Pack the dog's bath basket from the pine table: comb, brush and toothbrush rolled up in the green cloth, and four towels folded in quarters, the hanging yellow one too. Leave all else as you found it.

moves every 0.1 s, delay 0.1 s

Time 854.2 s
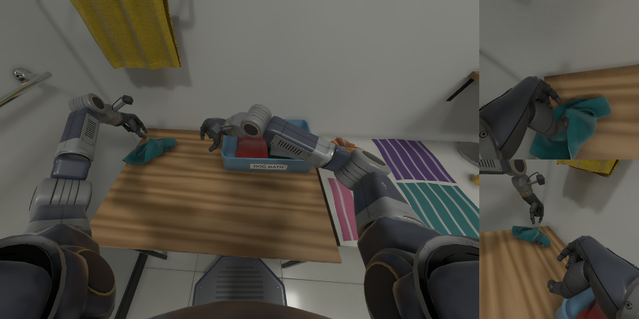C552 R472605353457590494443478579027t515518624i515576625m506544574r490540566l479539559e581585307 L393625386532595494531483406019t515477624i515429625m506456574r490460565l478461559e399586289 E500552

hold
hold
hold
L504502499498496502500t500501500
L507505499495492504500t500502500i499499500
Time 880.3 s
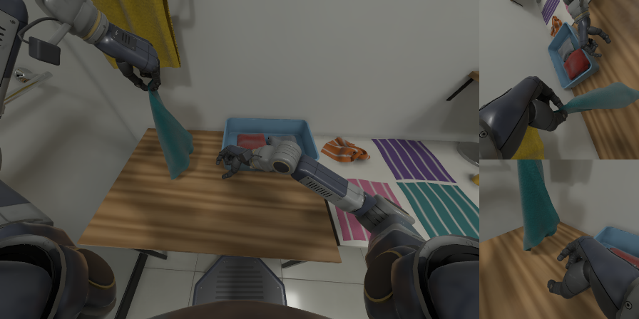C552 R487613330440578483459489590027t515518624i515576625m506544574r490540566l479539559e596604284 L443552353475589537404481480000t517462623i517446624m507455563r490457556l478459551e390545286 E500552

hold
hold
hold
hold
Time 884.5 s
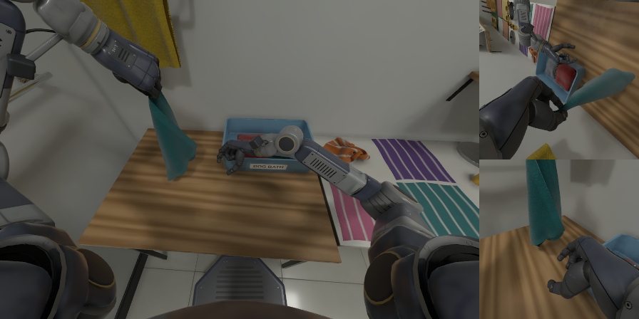C552 R489611332447578467438491578027t515518624i515576625m506544574r490540566l479539559e598596290 L445553347482579559410463522000t517462623i517446624m507455563r490457556l478459551e389549286 E500552

R502498502500493500500 L503500492504513505500e496494493
R501497502500494500500 L502500492503513505500e495492491
R501497502500494500500 L502501492503513505500e497494494
R501498502500493500500 L502501493503512505500
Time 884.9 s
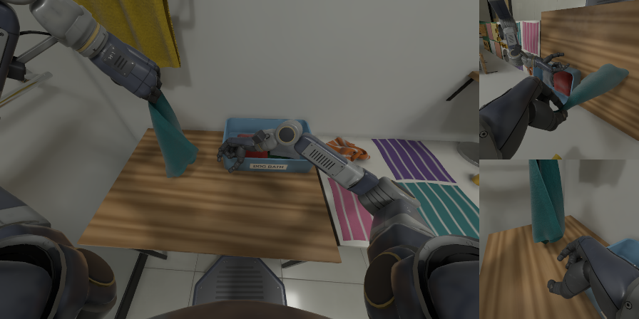C552 R490610333451578462430491571027t515518624i515576625m506544574r490540566l479539559e597595293 L446553344488574566419454537000t518462623i517446624m507455563r490457556l478459551e388547284 E500552

R501498502499493499500 L502500493503512505500
R501498503499493499500e495492509 L502500492503513505500
R501498503500493500500 L502501492504513505500
R501498502500493499500 L502501492504513505500e498498496
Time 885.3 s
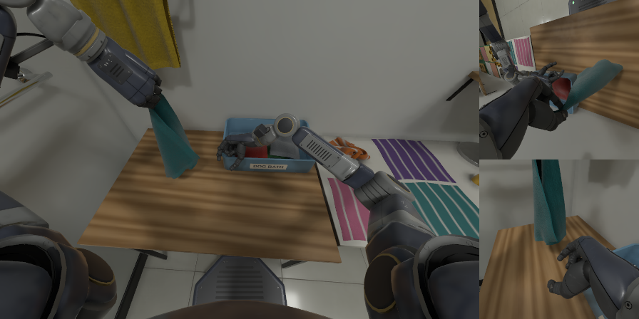C552 R491610334456578456423493564027t515518624i515576625m506544574r490540566l479539559e594592296 L447553342495570571431446549000t518462623i517446624m507455563r490457556l478459551e387547283 E500552

R501498503500494499500 L502500492503513505500e499496497
R501497503500493499500 L502500492503513506500e500497499
R501498503500493499500 L502500493503513505500
R500498503499493499500 L502501493503512505500
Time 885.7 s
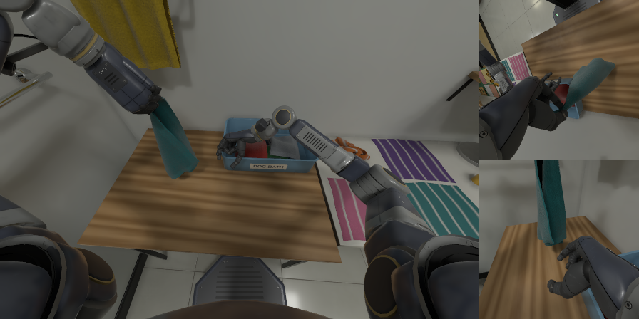C552 R491609336462579452417494555027t515518624i515576625m506544574r490540566l479539559e591590300 L448554339505566575447438558000t518462623i516446624m507455563r490457556l478459551e386546281 E500552

R500498503499493500500 L502501492504512505500
R500498503500493500500 L502500492504513505500
R501498503500493499500 L502500492503513505500e498497496
R501498503500493499500 L502500493503513506500e498493495
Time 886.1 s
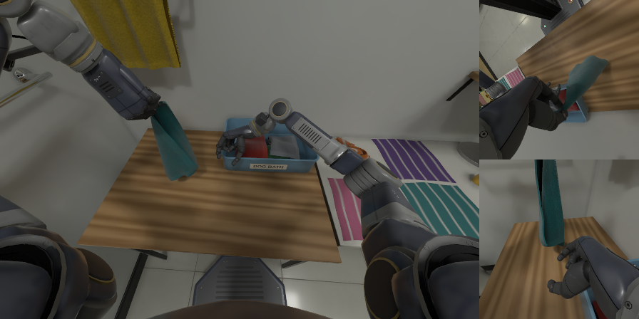C552 R491608337468579447411495546027t515518624i515576625m506544574r490540566l479539559e587588303 L449554336514563577463431563000t518462623i516446624m507455563r490457556l478459551e386548281 E500552

R500498503500494499500 L502500493504513506500e499498498
R500498503500494499500 L502500492503513505500e499503500
R500499504499493499500 L502500492503512505500e499503500
R500498503499493499500 L502500493503511505500e500502501
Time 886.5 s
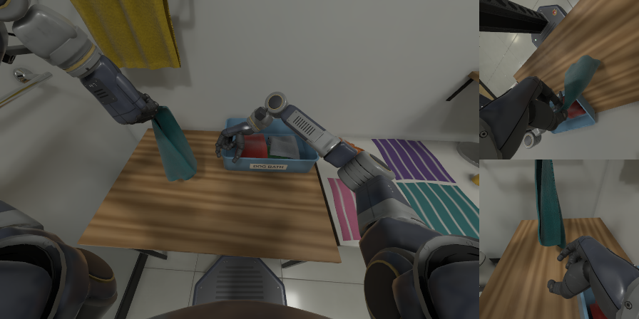C552 R491608339475579444407496537027t515518624i515576625m506544574r490540566l479539559e583585307 L450555333525560576482426565000t518462623i516446624m507455563r490457556l478459551e385547280 E500552

R500498501500496500500 L501500496502507503500e501500501
hold
hold
hold
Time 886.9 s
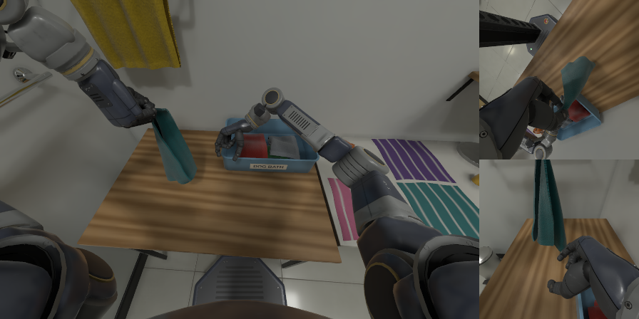C552 R491607340479579442405497530027t515518624i515576625m506544574r490540566l479539559e580583309 L450555332530559575493423564000t519462623i516446624m507455563r490457556l478459551e385547279 E500552

hold
hold
hold
hold
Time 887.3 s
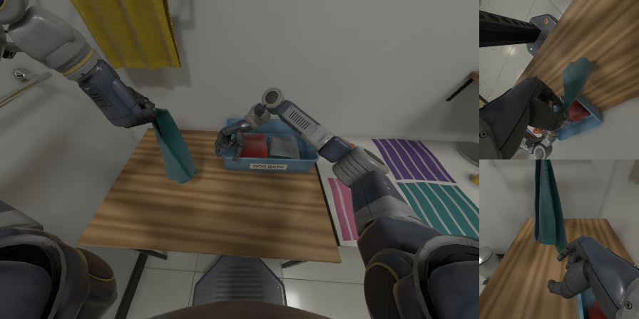C552 R491607340479579442405497530027t515518624i515576625m506544574r490540566l479539559e580583309 L450555332530560575492424564000t519462623i516446624m507455563r490457556l478459551e385547279 E500552

hold
hold
hold
hold
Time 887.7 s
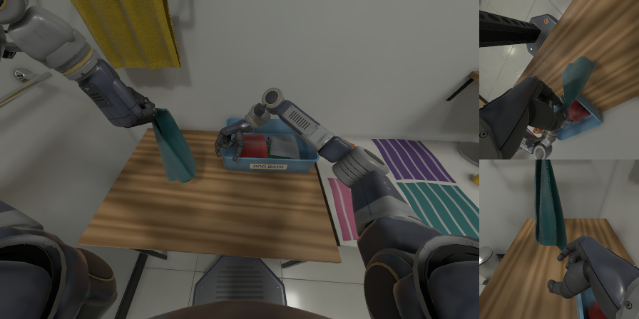C552 R491607340479579442405497530027t515518624i515576625m506544574r490540566l479539559e580583309 L450555332530560575492424564000t519462623i516446624m507455563r490457556l478459551e385547279 E500552

hold
hold
hold
hold
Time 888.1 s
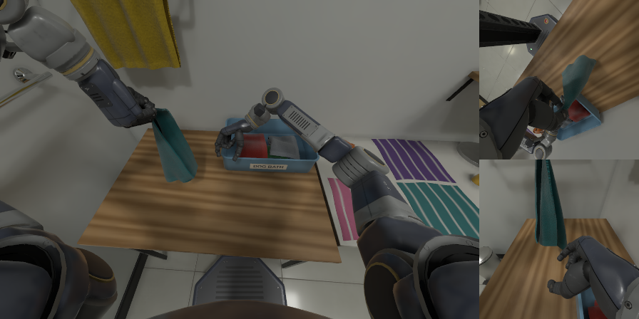C552 R491607340479579442405497530027t515518624i515576625m506544574r490540566l479539559e580583309 L450555332530560575492424564000t519462623i516446624m507455563r490457556l478459551e385547279 E500552

hold
hold
hold
hold
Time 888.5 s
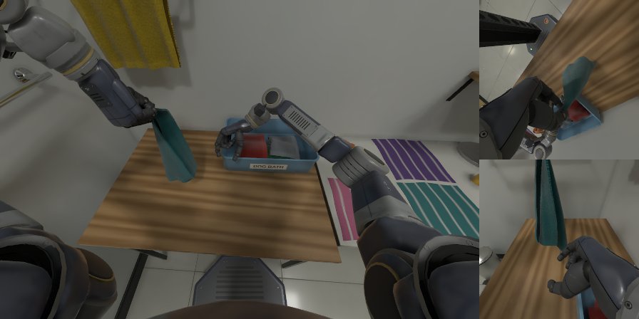C552 R491607340479579442405497530027t515518624i515576625m506544574r490540566l479539559e580583309 L450555332530560575492424564000t519462623i516446624m507455563r490457556l478459551e385547279 E500552

hold
hold
hold
hold
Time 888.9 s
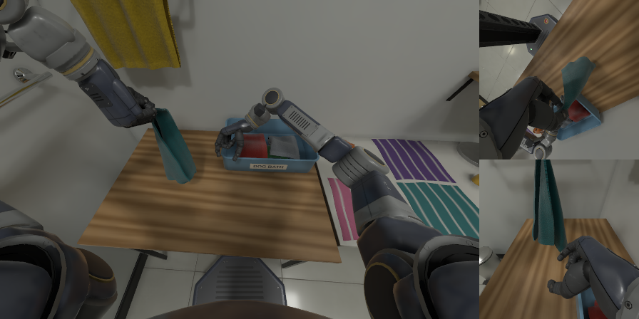C552 R491607340479579442405497530027t515518624i515576625m506544574r490540566l479539559e580583309 L450555332530560575492424564000t519462623i516446624m507455563r490457556l478459551e385547279 E500552

hold
hold
hold
hold
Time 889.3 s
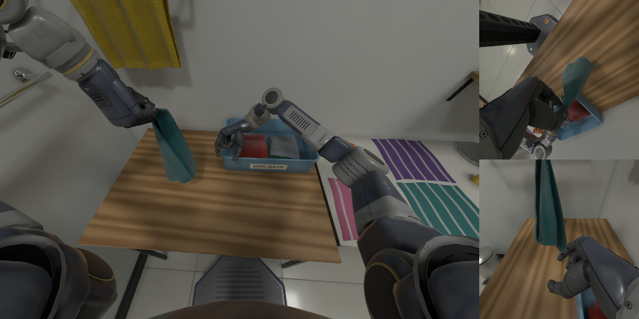C552 R491607340479579442405497530027t515518624i515576625m506544574r490540566l479539559e580583309 L450555332530560575492424564000t519462623i516446624m507455563r490457556l478459551e385547279 E500552

hold
hold
hold
hold
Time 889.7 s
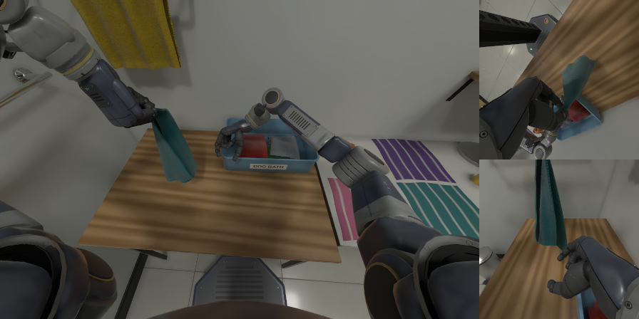C552 R491607340479579442405497530027t515518624i515576625m506544574r490540566l479539559e580583309 L450555332530560575492424564000t519462623i516446624m507455563r490457556l478459551e385547279 E500552

hold
R501498495499507501500i500499500
R500497490498513501500t500501500
R500497487498516502500t500505500i500495500m500500499r500500499 L502499498
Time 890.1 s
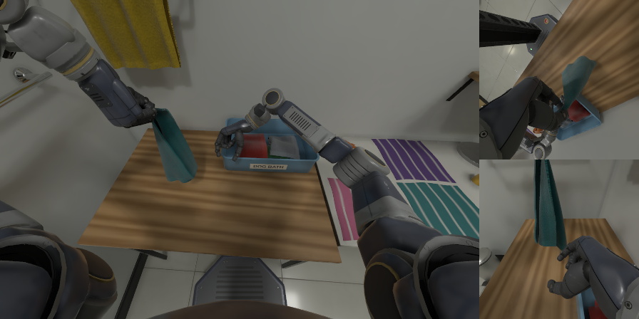C552 R491607339476578442406497534027t515518624i515576625m506544574r490540566l479539559e582584308 L450555332530560575492424564000t519462623i516446624m507455563r490457556l478459551e385547279 E500552

R498497487498516502500t500502500i500499500m501500500r500500501e521509485
R498497488497516502500t500504500i500496499m500500499r500501500
R497498489497516502500t500499500i499500500m500500501r500500501
R496498489498516502500
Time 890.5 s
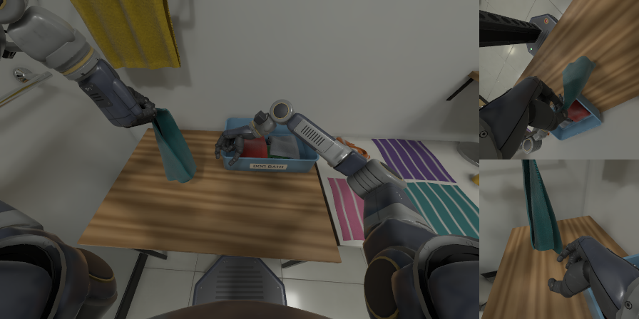C552 R490606335461575447417496556023t515521624i515573625m507544574r490540566l479539559e591589301 L450555332530559575492424564000t519462623i516446624m507455563r490457556l478459551e385547280 E500552

R496498488498516502500t499500500i500500501
R496498489498516502500
R495499489497516502500t500500501e511501490
R494500489497516502500t500501500i500499499
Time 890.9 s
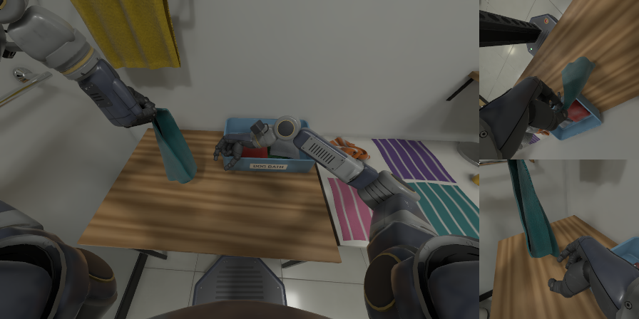C552 R487605330447572456434496575023t515521624i515573626m506543574r490540566l479539559e597592295 L450555332530559575492424564000t519462623i516446624m507455563r490457556l478459551e385547280 E500552

R494500489498516502500
R494500490498515502500
R493500490498514502500
R492500490499514502500t500505499i500495499m500500499r500500499
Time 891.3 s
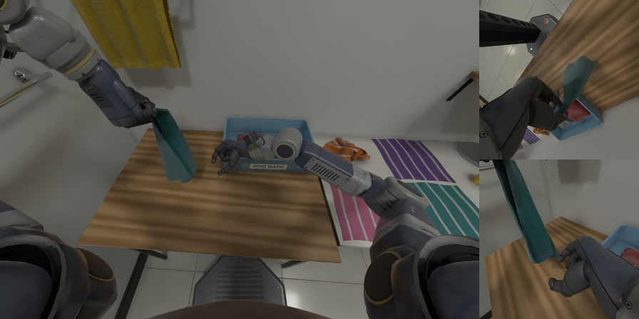C552 R484605327435569468453497588021t515522624i515572625m506543575r490540566l479539559e600594291 L450555332530559575492424564000t519462623i516446624m507455563r490457556l478459551e385547280 E500552

R491501490499514502500t500502500i500498500
R490501490499514502500t500503500i500498500
R489501491499514502500t500500501i500500501e482521495
R489502492499514502500t500503500i500498500e479521495
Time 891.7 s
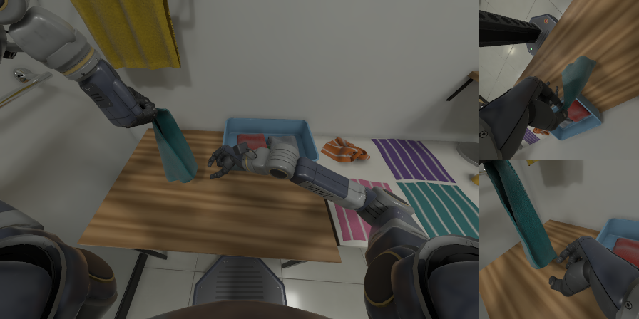C552 R479605323428566481473498596017t515524624i515570625m506543574r490540566l479539559e595602288 L450555332530559575492424564000t519462623i516446624m507455563r490457556l478459551e385547280 E500552

R488502491499514502500t500500501i500499500m500500501e475522494
R487502491499514502500t500499500e473521495
R487502492500514502500t500501500
R487503492500514502500t500500499
